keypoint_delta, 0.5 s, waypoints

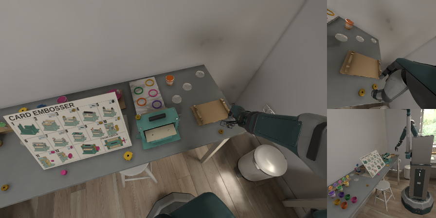R 311 642 331, 0 100 0, 28 0 96, 22, tips 16 22 124, 15 73 125, 6 44 74. Base. Head 64 58. Camera 1618, 0 85 53, 100 0 0

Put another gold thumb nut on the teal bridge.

R498610497501500505498500497t500500500i500500500m500499499 B500500500 E500500
